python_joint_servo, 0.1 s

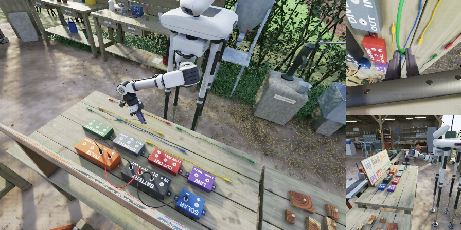R joints -29 114 106 114 -97 -96 -11, 666 -70 137, 6 51 -86, -92 -31 -25, 11. Torso joints 665. Base. Camera 1208 311 854, -67 -24 -71, -42 90 9
arm.servo_j([-0.512, 1.985, 1.856, 1.984, -1.693, -1.680, -0.195])
arm.gripper.move(0.011)
torso.move(0.665)
base.move(0.000, 0.000, 0.000)

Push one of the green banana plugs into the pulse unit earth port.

arm.servo_j([-0.497, 1.908, 1.761, 1.911, -1.630, -1.663, -0.372])
arm.gripper.move(0.000)
